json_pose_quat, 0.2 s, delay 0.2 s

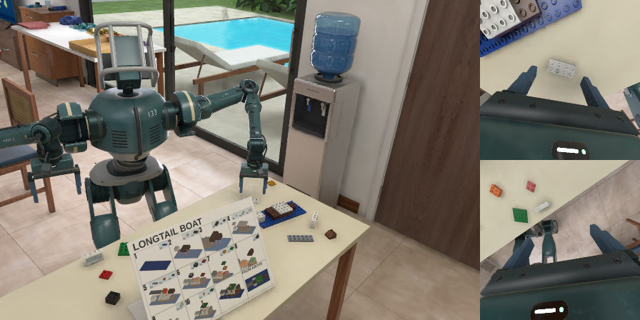R 332 -300 269, 0 1 -100, 0 -100 -1, 110. L 240 444 57, 0 1 -100, -47 -88 0, 86. Base. Camera 1513 -332 967, -78 43 -46, 46 89 6
{"right": {"position": [0.332, -0.300, 0.269], "rotation": [0.003, -1.000, -0.001, -0.001], "gripper": 0.110}, "left": {"position": [0.240, 0.444, 0.057], "rotation": [0.002, -0.970, 0.244, 0.002], "gripper": 0.086}, "base": [0.000, 0.000, 0.000]}

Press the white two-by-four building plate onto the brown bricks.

{"right": {"position": [0.332, -0.300, 0.268]}, "left": {"position": [0.236, 0.442, 0.036], "rotation": [-0.002, -0.961, 0.278, 0.003]}}
